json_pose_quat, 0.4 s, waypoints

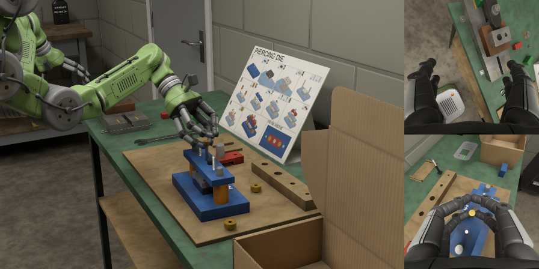R 498 -198 167, 30 -71 -64, -92 -39 0, 0, tips 18 -7 145, 18 5 144, -18 13 146, -18 -12 145. L 287 522 166, 44 21 -87, 86 -38 34, 126, tips 18 74 147, 18 -74 147, -18 -74 147, -18 74 147. Base. Camera 14 -1324 616, 36 87 -34, 92 -40 -4
{"right": {"position": [0.498, -0.198, 0.167], "rotation": [0.234, 0.755, -0.501, 0.351], "gripper": 0.000, "thumb": [0.018, -0.007, 0.145], "index": [0.018, 0.005, 0.144], "middle": [-0.018, 0.013, 0.146], "ring": [-0.018, -0.012, 0.145]}, "left": {"position": [0.287, 0.522, 0.166], "rotation": [0.042, 0.793, 0.554, 0.251], "gripper": 0.126, "thumb": [0.018, 0.074, 0.147], "index": [0.018, -0.074, 0.147], "middle": [-0.018, -0.074, 0.147], "ring": [-0.018, 0.074, 0.147]}, "base": [0.000, 0.000, 0.000]}

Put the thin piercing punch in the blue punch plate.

{"right": {"position": [0.498, -0.197, 0.162], "rotation": [0.234, 0.756, -0.501, 0.352], "middle": [-0.018, 0.008, 0.144], "ring": [-0.018, -0.007, 0.144]}}
